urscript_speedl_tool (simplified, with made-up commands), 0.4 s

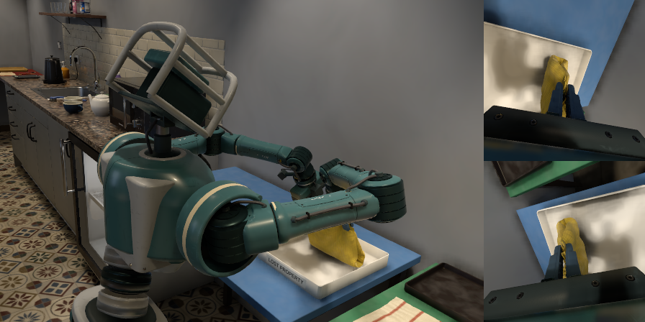R 341 551 1137, 37 88 30, -70 47 -53, 7. L 263 554 1243, 37 88 30, 69 -47 54, 7. Base. Camera 1507, 2 31 95, 100 -5 0

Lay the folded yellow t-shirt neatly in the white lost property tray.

right: speedl(in_tool([0.001, 0.103, 0.023, 0.00, 0.00, 0.00]), a=5)
right: rq_move(244)
left: speedl(in_tool([0.001, -0.107, 0.021, 0.00, 0.00, 0.00]), a=5)
left: rq_move(242)
set_base([0.000, 0.000, 0.000])
